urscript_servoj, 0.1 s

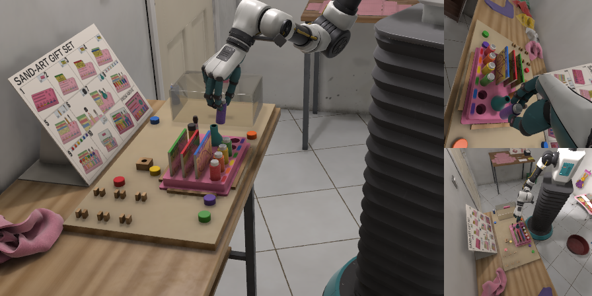R joints 3 25 115 16 -77 4, 461 -344 977, 6 -12 -99, 100 6 6, 17, tips 15 30 124, 24 62 125, 7 62 125, -10 42 56, -22 42 51. Torso joints 452. Base. Camera 1328 567 1541, -60 -64 -48, -71 70 -5
servoj([0.0587, 0.4334, 2.0135, 0.2841, -1.3406, 0.0785])
rq_move(210)
set_thumb([0.015, 0.030, 0.124])
set_index([0.024, 0.062, 0.125])
set_middle([0.007, 0.062, 0.125])
set_ring([-0.010, 0.042, 0.056])
set_little([-0.022, 0.042, 0.051])
set_torso([0.452])
set_base([0.000, 0.000, 0.0000])

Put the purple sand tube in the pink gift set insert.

servoj([0.0438, 0.3084, 2.0214, 0.2357, -1.3365, -0.0737])
rq_move(248)
set_thumb([0.016, 0.041, 0.121])
set_index([0.023, 0.056, 0.124])
set_middle([0.006, 0.056, 0.123])
set_ring([-0.010, 0.044, 0.055])
set_base([0.000, 0.000, 0.0001])
